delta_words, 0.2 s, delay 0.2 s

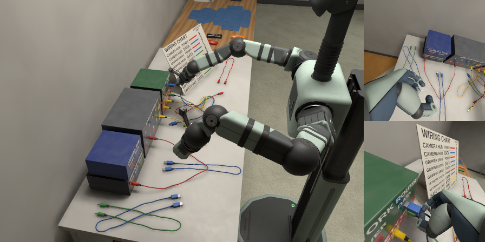R -46 954 1419, -52 85 4, 27 12 96, 0, tips 13 30 91, 16 44 92, 6 37 53, -9 36 47. L 13 715 732, 29 53 80, 70 -69 20, 15, tips 14 -20 90, 14 -58 92, 5 -36 62, -8 -34 55. Base. Camera 1867, -1 65 76, 100 1 0

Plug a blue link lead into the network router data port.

R left 14 up 3 tipleft 1t504522485i505479482m500500500r500500499 L right 0 open 1t500500500i500500500m500500500r500501500 B500500500
